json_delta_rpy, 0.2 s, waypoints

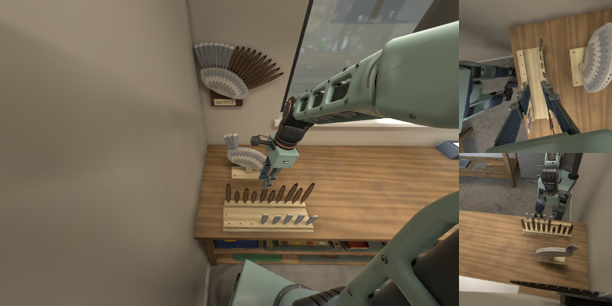R 349 183 266, -7 13 -99, 87 49 0, 30. Base. Head 24 45. Camera -6 168 736, 65 29 -71, 41 -91 0

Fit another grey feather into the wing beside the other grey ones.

{"arm": {"position": {"x": -27.3, "y": -31.7, "z": -23.7}, "rotation": {"roll": 0.3, "pitch": 0.6, "yaw": -3.8}}, "base": {"forward": 0.0, "left": -0.1, "turn_left": 0.0}}
